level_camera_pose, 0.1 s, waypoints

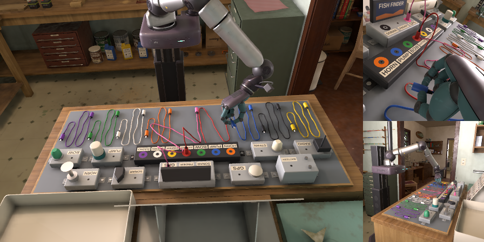R 147 738 760, -7 95 -31, -96 -14 -23, 3, tips 18 33 107, 19 57 109, 6 45 63, -10 43 56, -22 42 51. Base. Camera 1708, -4 68 73, 100 6 0
R537685440493595469404486477003t500500500i500500500m500500500r500500500l500500500 B500500500

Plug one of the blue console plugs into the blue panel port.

R530674430463593499429472435000t501514492i503486492m500499501 B499500500
